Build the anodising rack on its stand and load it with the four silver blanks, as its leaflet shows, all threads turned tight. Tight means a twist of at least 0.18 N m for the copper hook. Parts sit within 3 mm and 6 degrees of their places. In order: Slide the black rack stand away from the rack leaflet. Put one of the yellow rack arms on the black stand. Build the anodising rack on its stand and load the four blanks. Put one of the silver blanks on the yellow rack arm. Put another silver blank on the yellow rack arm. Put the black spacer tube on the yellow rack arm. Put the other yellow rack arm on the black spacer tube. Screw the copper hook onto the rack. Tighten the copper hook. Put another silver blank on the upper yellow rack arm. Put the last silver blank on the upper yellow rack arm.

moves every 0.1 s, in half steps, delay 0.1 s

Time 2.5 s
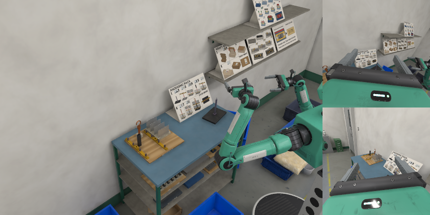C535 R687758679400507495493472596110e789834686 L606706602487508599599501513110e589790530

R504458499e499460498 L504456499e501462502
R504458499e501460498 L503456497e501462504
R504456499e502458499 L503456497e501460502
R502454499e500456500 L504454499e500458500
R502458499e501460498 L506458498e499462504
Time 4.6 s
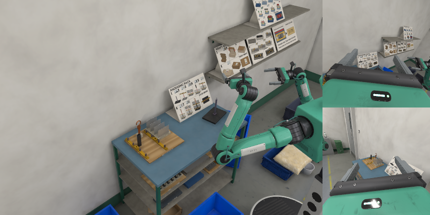C535 R679739670400507495493472596110e781814676 L598687593487508599599501513110e580771523

B484543500
B482546500
B481551500
B480553500
B479557500
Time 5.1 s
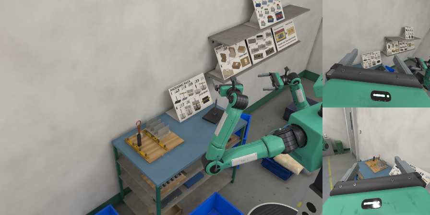C535 R662739651400507495494472596110e764814657 L581687575487508599599501513110e564771504

B477560499
B476563499
B475565500
B475567500
B474568499
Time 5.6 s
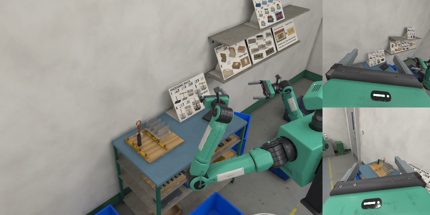C535 R639739626400507496494472596110e741814632 L558687549487508599599501513110e540771479

B474570499
B473571500
B473571500
B472572500
B473572499
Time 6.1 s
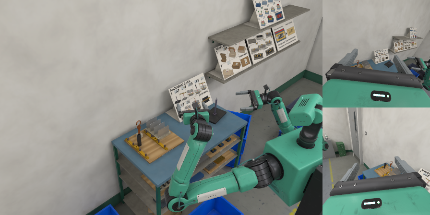C535 R612739597400507496494472596110e715814603 L531687520488508599599501512110e513771450

B473571499
B473571499
R504498499 B474569500
B475567500
B475566500
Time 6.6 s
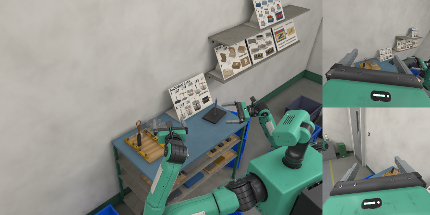C535 R585739567400508496494472596110e688814573 L504687491488508599599501512110e486771421

B476564499
B477561499
B478559500
B479555500
B480552500
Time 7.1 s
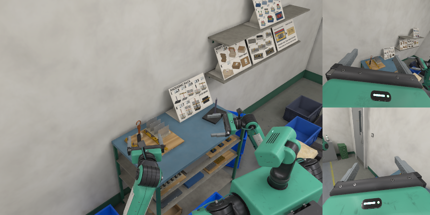C535 R561739541400508496494472596110e664814547 L480687465488508599599501512110e462771395

B482548500
B483545500
B484541499
B486536499
B488532500
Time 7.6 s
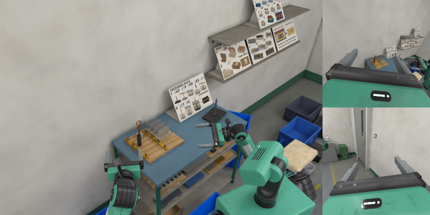C535 R543739522400508496494472596110e646814527 L461687446488508599599501512110e444771376

B490527500
B492522500
B494517500
B495512500
B497507500
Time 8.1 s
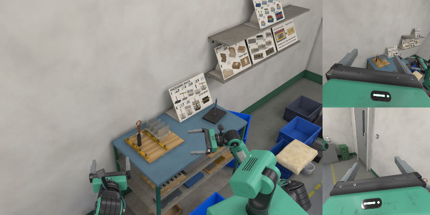C535 R533739511400508496494472596110e636814517 L452687435488508599599501512110e434771365

hold
hold
hold
hold
hold
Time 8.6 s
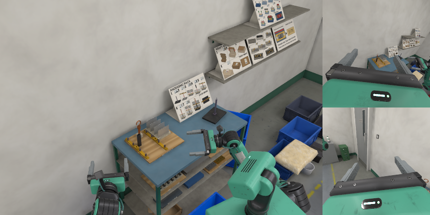C535 R532739510400507496494472596110e634814515 L451687434488508599599501512110e432771364

hold
hold
hold
B501500500
B505500503
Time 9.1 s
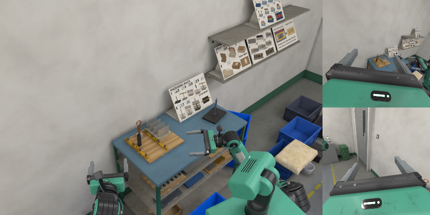C535 R532739510400507496494472596110e634814515 L450687434488508599599501512110e432771364

B511501507
B519501511
B526502515
B533502519
B539502523
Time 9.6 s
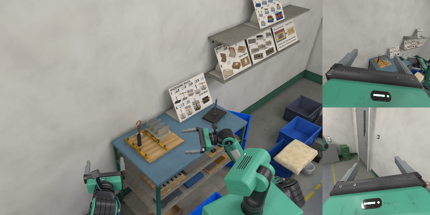C535 R527739513400507494492472596110e627814523 L447687435486507599599501514110e430771365

B545503527
B550504529
B554504532
B558504534
B561505536
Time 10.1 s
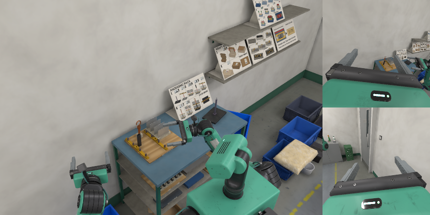C535 R500739528402507483482472594110e601814546 L429687442475508597597501525110e420771370

B563505537
B564505538
B563505537
B563505537
B562505537
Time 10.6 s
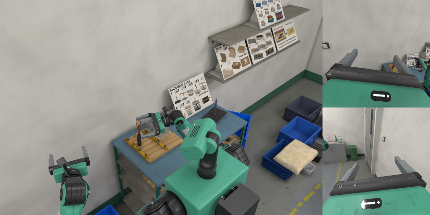C535 R465739542405508470469472591110e562814574 L406687447462508592593501538110e407771375

B559505535
B556504533
B553504531
B547504528
B542503525
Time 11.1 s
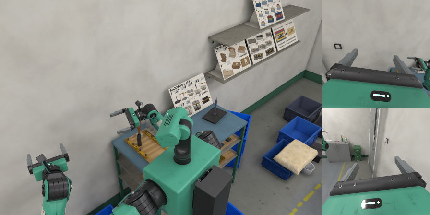C535 R434739550409508459459472587110e523814595 L386687449452508587588501548110e395771378

B536502521
B530502517
B523501513
B515501509
B507500505
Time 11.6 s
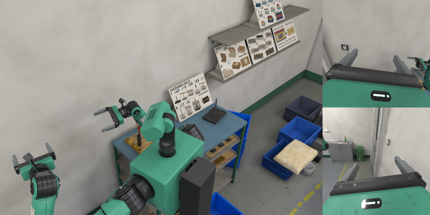C535 R411739554413507452452472583110e499814605 L372687449445508583584501555110e387771378

hold
hold
hold
hold
hold
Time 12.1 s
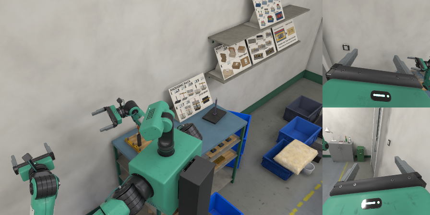C535 R409739553413507451451472583110e497814605 L371687449444507583583501556110e387771378

hold
hold
hold
L504498501
R504498499501498502500
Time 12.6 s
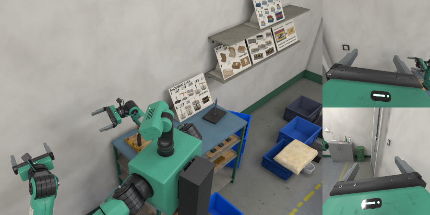C535 R408739554413507451451472583110e497814605 L371687449444508583583501556110e386771378

R507496494501496504500e506494509
R510494491503494503500e511488518
R515494486503492505500e517484525
R518494483502488508500e524482529
R522492482503486510500e529478534
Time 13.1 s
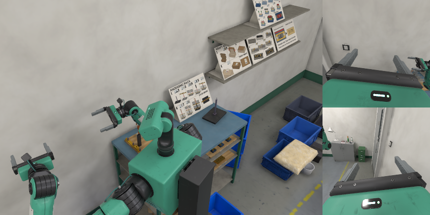C535 R409738552415506448449470580110e499812609 L370687449444508583583501556110e386771378

R524490481503486510500e534472537
R528492480503484510500e539468539
R531492484499484511500e548464543
R532492490496486509500e553458546
R534490495494486510500e560452547
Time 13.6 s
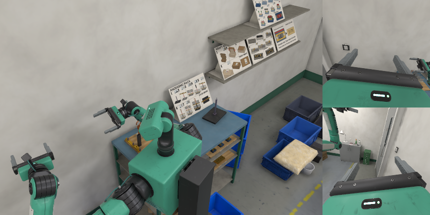C535 R415737547422500437441463572110e509805619 L370687449444508583583501556110e386771379

R533488502490488509500e565448545
R530488513487494507500e571446544
R529486525484498508500e576442538
R527484541479504507500e583442532
R521484557477510506500e588438529
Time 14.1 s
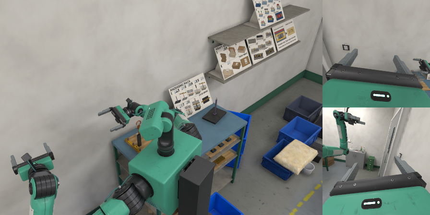C535 R422735548428490432438465571110e527790631 L371687449444508583583501556110e386771379

R519484574474518505500e592436521
R516484595472528503500e597434514
R518486615470536504500e600436505
R521492635469544502500e602438496
R528500654471554501500e607438489
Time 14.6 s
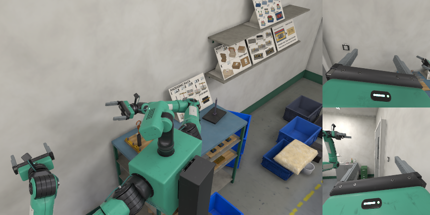C535 R427731571417470453456483588110e553773636 L371687449444507583583501556110e386771378

R541508673471562499500e606440479
R560516685472568497500e605444468
R583528691474574494500e603448461
R606540694476580494500e600454455
R631550687475582492500
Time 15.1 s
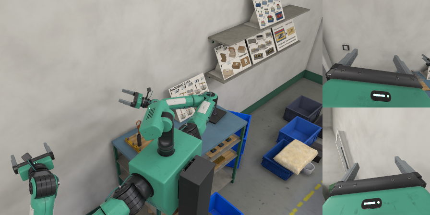C535 R437733612406467506504506600110e581757629 L371687449444508583583501556110e386771379

R655558675474582488500
R678568658473584484500e585470437 Le500502500
R694574636471582483500e576478433
R707580612469582483500e570484434
R717588586464580482500e565486432
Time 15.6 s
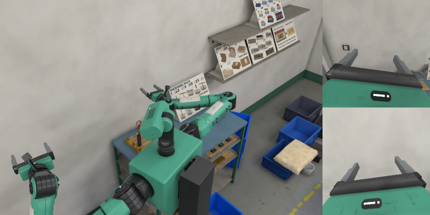C535 R475748658435485575572521567110e606748613 L371687449444507583583501556110e386771378

R720590561463578485500e557490434
R717590532462574487500e547492436
R709586508462570489500e544492437
R692580485463566491500e537494443
R670570470465560493500e531494451
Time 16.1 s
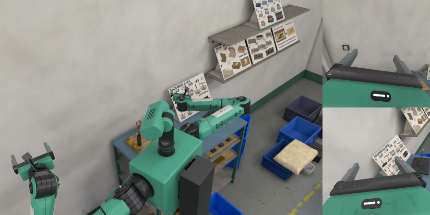C535 R538774676505523597598518491110e622744594 L371687449444508583583501556110e386771379

R645558462470552495500e524496457
R619548459474544496500e518498464
R597540458477536498500e515498469
R573528464483528498500e510498477
R553518472487520499500e506498484
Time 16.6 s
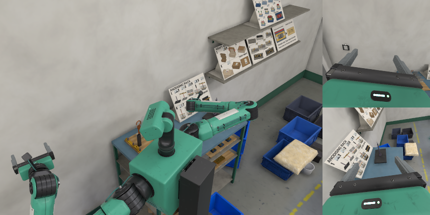C535 R572788668544544578586505449110e628743582 L371687449444508583583501556110e386771378

R530512482492512500500e504500491
R514504490496506499500e501502498
Re502502499
hold
hold
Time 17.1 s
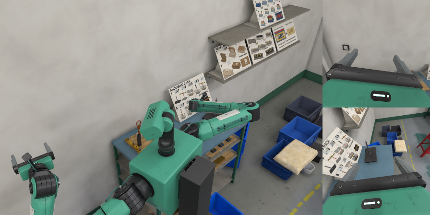C535 R582792663554550567578499437110e630743579 L371687449444508583583501556110e386771379

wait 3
R503498497
hold
hold
R503500503500500500460
R509506520500500500460
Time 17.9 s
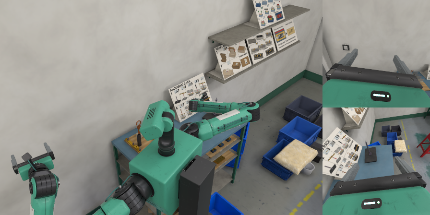C535 R582792663554550567578499437110e630743579 L371687449444508583583501556110e386771379

R515516542500500500460
R521530565501500502469
R525542580e483510538
R526552586e480516542
R524558585e474514550
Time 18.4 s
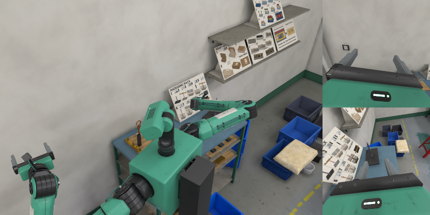C535 R587800678554550567578500437049e627744585 L371687449444508583583501556110e386772379

R521564581e470512553
R520568577e465510557
R520572575e461516558
R522572575
R523572573
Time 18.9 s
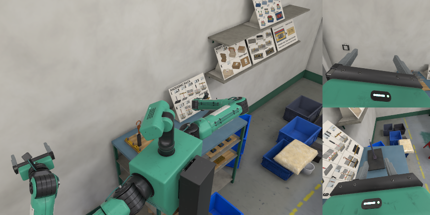C535 R592818700555550567578500437049e618747599 L371687449444508583583501556110e386772379

R524574570
R526574570
R529572571
R534566568
R537560563
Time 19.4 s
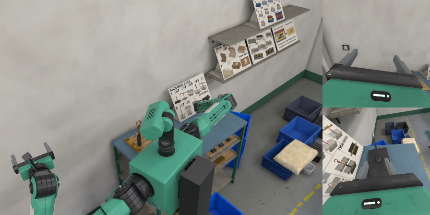C535 R599838719554550567578500437049e604752615 L371687449444508583583501556110e386771379

R533546549
R526530535
R517512516502500501500
hold
R501496498
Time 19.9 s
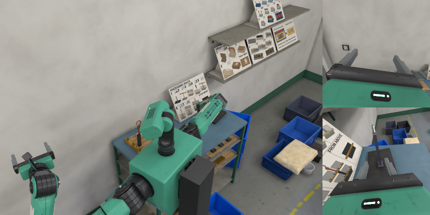C535 R606847730554550568578501437049e591757624 L371687450444508583583501556110e386771379

hold
hold
hold
R517512508
R532526519
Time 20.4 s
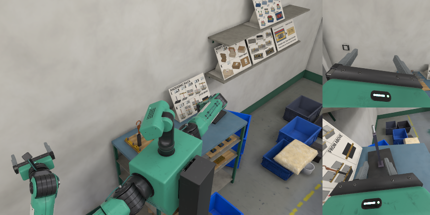C535 R606847730554550568578501437049e591757624 L371687449444508583583501556110e386771379

R538534525
R536532526
R529524525
R522516521
R513508511
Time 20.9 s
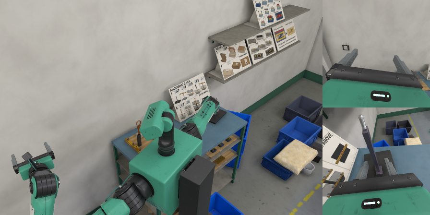C535 R615856737554550568578501437049e580766629 L371687450444508583583501556110e386771379

hold
hold
R499496496500498500460
R499496498500498500460
R499496498500500500460
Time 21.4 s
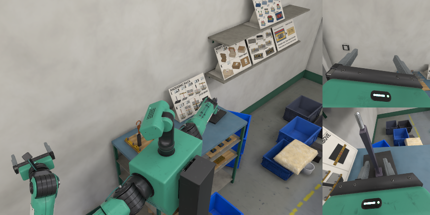C535 R616856738554550568578501438031e578769630 L371687449444508583583501556110e386771379

hold
R499498498
hold
hold
hold
hold
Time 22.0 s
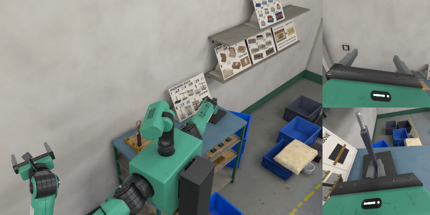C535 R616856738554550567578500437008e577769630 L371687449444508583583501556110e386771379

R490498478501500502500
R479498458499500502500
R468498440497500505500
R459498430
R458498426497500505500
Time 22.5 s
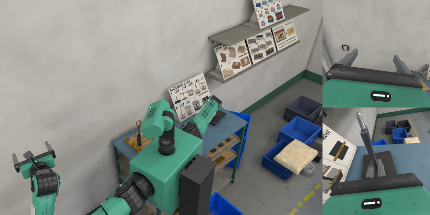C535 R613856732554550567578499437008e584764628 L371687450444508583583501556110e386772379

R457498429497500505500
R459498430497500505500
R459498430495500505500
R461498430496500507500
R459498430
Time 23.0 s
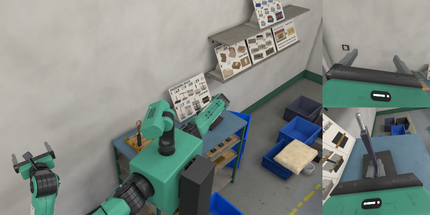C535 R605856716553553566578500437008e594756622 L371687450444508583583501556110e386772379

R456498427495500505500
R456498427
R458498426495500505500
R458498426
R459498428496500507500
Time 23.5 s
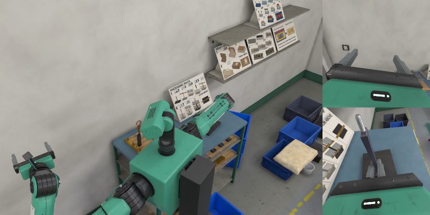C535 R597856701552555565578500437008e600752618 L371687450444508583583501556110e386772379

R459496428
R462496433e517494487
R466496441497502505539e514496490
R477496458e509498494
hold
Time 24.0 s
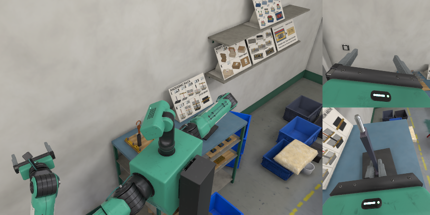C535 R590856689551558564578500438011e604751615 L371687450444508583583501556110e386772379

R501500496499500502500
hold
hold
hold
hold
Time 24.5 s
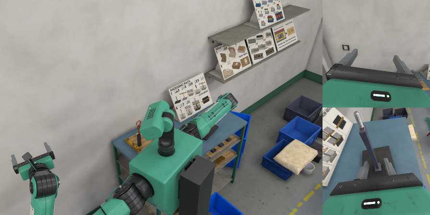C535 R588856686550559563578500438046e604750614 L371687450444508583583501556110e386771378

hold
R489496480498494501500
R475494459496486499500
R451492445492478500500
R431492441489472499500
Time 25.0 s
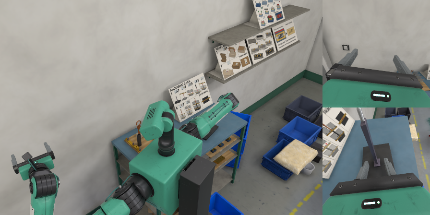C535 R585856682547560565581499441046e606749613 L371687450444508583583501556110e386771379

R418494445487466499500
R418496453485466500500e507500494
R421498459486466502500
R422498462488464501500
R426500463487464499500
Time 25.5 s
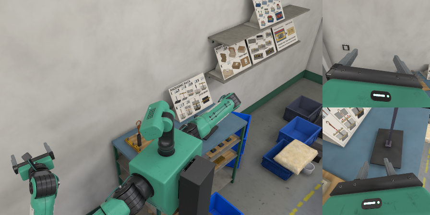C535 R565855669528568568594494468046e608748611 L371687449444508583583501556110e386771379

R426500463485466500500
R425498468486466502500
R426498470486466502500
R428500469485466500500
R426500470487466499500
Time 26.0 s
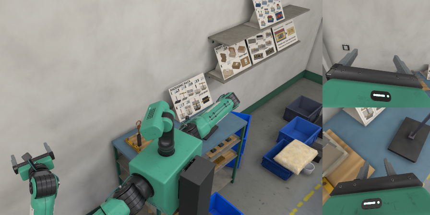C535 R543855659505577564600491503046e607748612 L371687449444508583583501556110e386771379

R423498473488464501500
R423500473486464502500
R421498473486464502500
R417498474485466500500
R413498477485466500500
